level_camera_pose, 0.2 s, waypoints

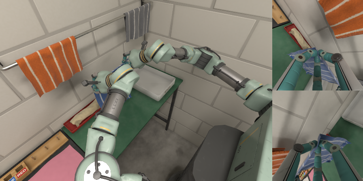R -71 449 639, -64 57 51, 45 82 -36, 0, tips 0 -8 147, 6 4 148, -2 3 145. L -196 450 482, -64 57 51, -45 -82 36, 0, tips 0 8 148, 6 -4 147, -5 -4 148. Base. Camera 1625, -2 72 70, 100 3 0
R482612410436557551545582464000t500500500i500500500m500500500 L451613371436557551455418536000t500500500i500500500m500500500 B500500500

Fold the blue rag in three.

R482613410435557551544582465050t500533475i461478459m534480464 L450613370436557551455418536052t500466474i460523459m538523460
